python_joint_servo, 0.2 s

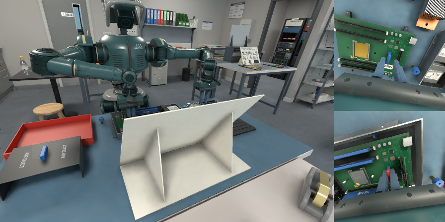R joints 91 28 -101 109 -92 80 82, 396 -66 37, -1 0 -100, 0 -100 0, 7. L joints 92 79 -97 115 -91 86 36, 384 369 66, 0 -1 -100, 0 -100 1, 24. Torso joints 400. Base. Camera 1068 -214 419, -80 40 -44, 43 90 5
right.servo_j([1.593, 0.480, -1.755, 1.903, -1.605, 1.401, 1.424])
right.gripper.move(0.007)
left.servo_j([1.613, 1.374, -1.687, 2.001, -1.589, 1.498, 0.622])
left.gripper.move(0.024)
torso.move(0.400)
base.move(0.000, 0.000, 0.000)

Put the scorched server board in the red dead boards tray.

right.servo_j([1.631, 0.489, -1.718, 1.914, -1.557, 1.436, 1.421])
right.gripper.move(0.000)
left.servo_j([1.591, 1.375, -1.696, 1.998, -1.605, 1.471, 0.620])
